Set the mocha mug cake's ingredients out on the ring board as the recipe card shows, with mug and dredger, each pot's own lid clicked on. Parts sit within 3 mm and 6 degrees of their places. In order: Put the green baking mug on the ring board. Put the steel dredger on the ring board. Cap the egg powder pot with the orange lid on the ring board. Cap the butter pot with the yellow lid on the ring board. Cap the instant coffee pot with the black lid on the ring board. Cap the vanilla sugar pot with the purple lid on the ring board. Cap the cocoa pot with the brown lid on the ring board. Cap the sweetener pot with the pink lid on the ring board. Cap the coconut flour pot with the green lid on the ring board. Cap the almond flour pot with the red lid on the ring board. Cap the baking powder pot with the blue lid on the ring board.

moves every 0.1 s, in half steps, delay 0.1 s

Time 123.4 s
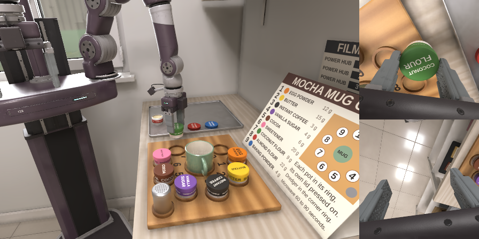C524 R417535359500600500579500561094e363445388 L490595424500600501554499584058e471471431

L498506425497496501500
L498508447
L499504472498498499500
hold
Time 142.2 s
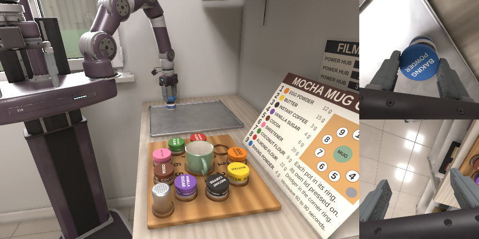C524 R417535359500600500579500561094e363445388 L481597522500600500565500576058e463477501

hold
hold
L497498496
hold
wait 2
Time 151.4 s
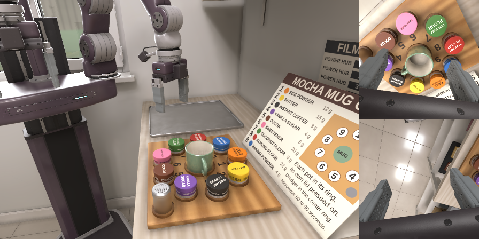C524 R417535358500600500579500561094e363445388 L490560398500600500564500577094e453454428

hold
hold
hold
hold
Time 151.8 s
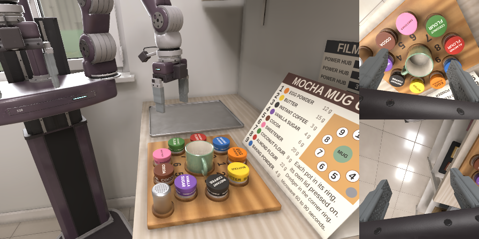C524 R417535358500600500579500561094e363445388 L490560398500600500564500577094e453454428

hold
hold
hold
hold
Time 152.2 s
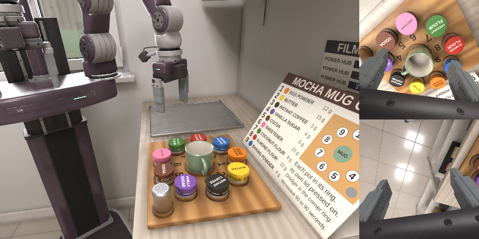C524 R417535358500600500579500561094e363445388 L490560398500600500564500577094e453454428

done
